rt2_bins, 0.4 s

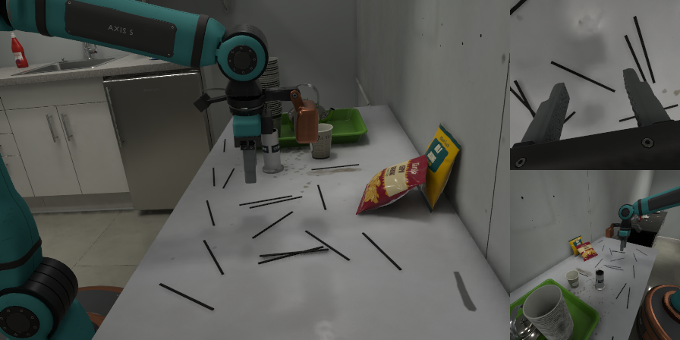R 486 246 124, -11 9 -99, -41 90 13, 56. Camera 857 -414 431, -44 81 -38, 89 44 -11

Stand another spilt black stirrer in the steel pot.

0 146 58 108 139 81 156 125
